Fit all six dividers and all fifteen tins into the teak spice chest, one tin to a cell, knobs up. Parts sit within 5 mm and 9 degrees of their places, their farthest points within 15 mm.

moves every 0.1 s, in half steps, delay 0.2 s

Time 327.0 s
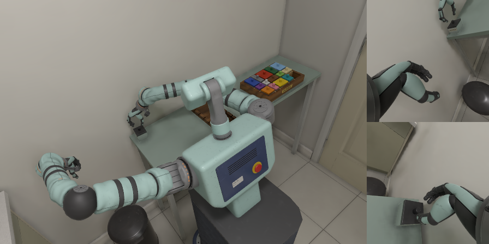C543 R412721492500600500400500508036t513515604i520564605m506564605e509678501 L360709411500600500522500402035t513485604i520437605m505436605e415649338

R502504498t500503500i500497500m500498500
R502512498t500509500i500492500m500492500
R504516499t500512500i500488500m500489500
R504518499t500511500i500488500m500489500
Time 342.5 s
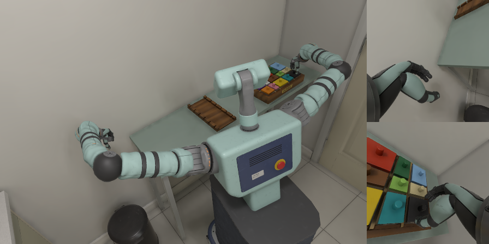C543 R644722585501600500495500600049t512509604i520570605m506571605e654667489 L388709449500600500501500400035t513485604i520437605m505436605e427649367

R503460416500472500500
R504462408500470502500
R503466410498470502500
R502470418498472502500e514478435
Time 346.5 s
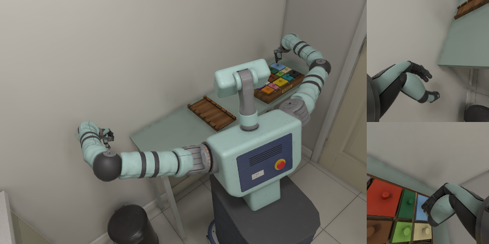C543 R618715604500600499490501600000t518538568i515540604m505536563e634673509 L388709449500600500502500400035t513485604i520437605m505436605e427649367

R477536541502510498500
R487538525502506498500
R495526509
R500512500
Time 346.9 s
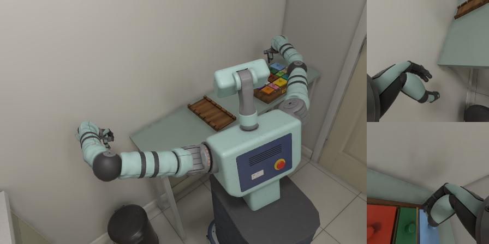C543 R612723614500600499497501600000t518538568i515540604m505536563e615680518 L388709449500600500502500400035t513485604i520437605m505436605e427649367

R502502496
hold
R501498494
hold
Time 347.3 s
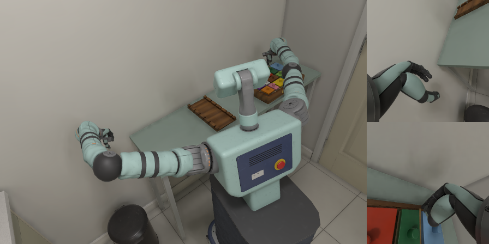C543 R612725615500600500497500600000t518538568i515540604m505536563e613681518 L388709449500600500502500400035t513485604i520437605m505436605e427649367

hold
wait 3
R499496492
hold
hold
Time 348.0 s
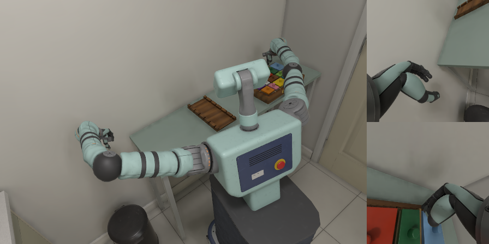C543 R612725615500600500497500600000t518538568i515540604m505536563e615681518 L388709449500600500502500400035t513485604i520437605m505436605e427649367

hold
R501500496
R502502496502502500500
R502502496
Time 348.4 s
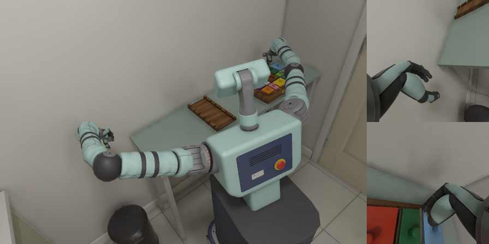C543 R612725614500600500497500600000t518538568i515540604m505536563e615681518 L388709449500600500502500400035t513485604i520437605m505436605e427649367

R501500496500500500500
hold
hold
R501498496
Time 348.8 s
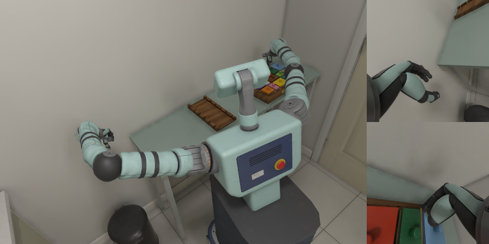C543 R612726614500600500498500600000t518538568i515540604m505536563e616681518 L388709449500600500502500400035t513485604i520437605m505436605e427649367

R502498500
R502500502
R500502498
R501506496
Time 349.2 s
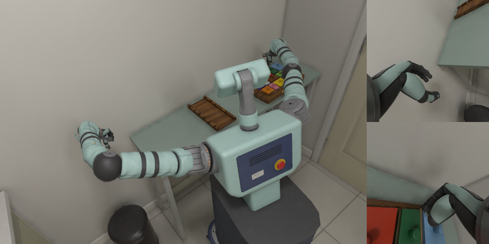C543 R612727615500600500498500600000t518538568i515540604m505536563e611682519 L388709449500600500502500400035t513485604i520437605m505436605e427649367

R503508494
R501508494
R501506494i500503501
R501508494
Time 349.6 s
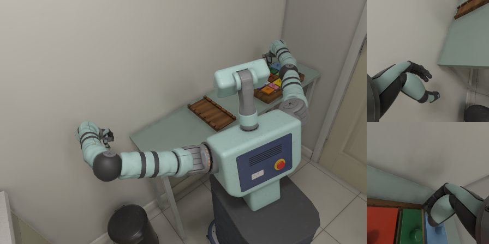C543 R612729616500600500498500600000t518538568i515540604m505536563e610683519 L388709449500600500502500400035t513485604i520437605m505436605e427649367

R501510494
R501512494i499502501
R503508494i500498499
Ri500497499
